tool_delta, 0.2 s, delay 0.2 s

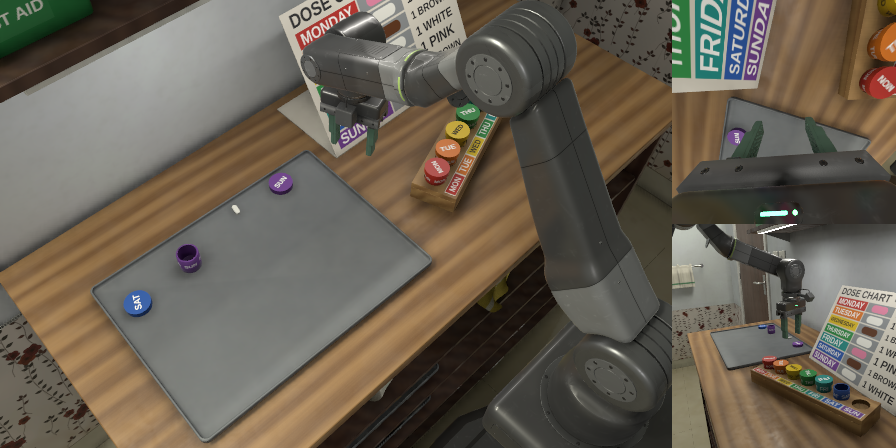R 17 906 837, -2 100 -4, 91 0 -42, 60. Base. Camera 1856, -1 81 58, 100 2 0

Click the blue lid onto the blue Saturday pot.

R409451504500498498500 B500500500
